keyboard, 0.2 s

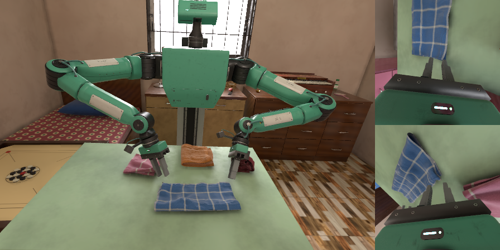R -76 489 645, 36 90 -22, -77 43 48, 29. L 197 500 657, -26 78 -58, 0 60 80, 23. Base. Camera 1320, 2 40 92, 100 -4 0

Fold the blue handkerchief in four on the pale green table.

R> a9 r20 w5 z3 L> d1 r21 w3
